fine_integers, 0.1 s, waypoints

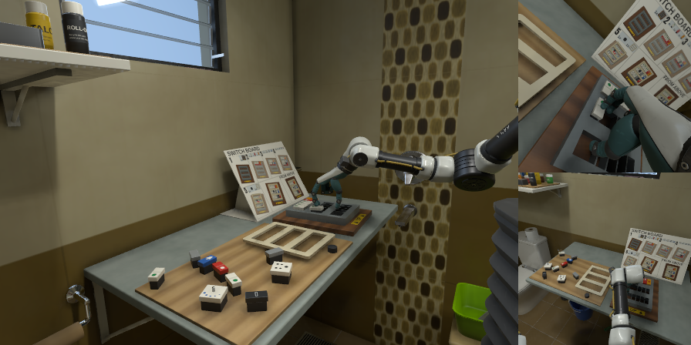R 491 -517 78, 1 0 -100, 96 -28 1, 58, tips 15 10 125, 24 84 125, 6 84 126, -10 40 65, -22 39 59. Base. Camera 417 550 393, 28 -94 -18, -96 -28 -4
49126,-51734,7816,25072,18785,55,5849,1490,1014,12459,2371,8365,12532,637,8362,12573,-983,3974,6501,-2157,3904,5852,0,0,0

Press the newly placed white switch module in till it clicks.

48819,-51748,6214,25231,18692,15,5808,1490,972,12462,2388,8413,12549,632,8447,12572,-985,3970,6513,-2145,3906,5921,-27,-70,-15
